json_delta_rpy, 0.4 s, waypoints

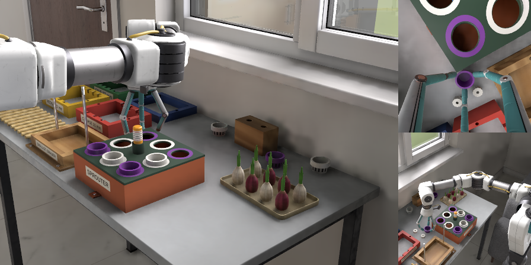R 608 142 33, 0 1 -100, -51 86 1, 45, tips 0 -29 199, 25 15 199, -25 14 199. Base. Camera -128 -1004 605, 59 72 -38, 78 -63 0

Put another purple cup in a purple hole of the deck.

{"arm": {"position": {"x": -2.2, "y": -7.7, "z": 83.1}, "rotation": {"roll": 0.1, "pitch": 0.0, "yaw": 1.8}, "grip": 0.17, "thumb": {"thumb_x": 0.0, "thumb_y": 7.6, "thumb_z": -1.6}, "index": {"index_x": -9.3, "index_y": -5.8, "index_z": -2.6}, "middle": {"middle_x": 10.3, "middle_y": -6.4, "middle_z": -2.9}}, "base": {"forward": 0.1, "left": 0.1, "turn_left": 0.0}}
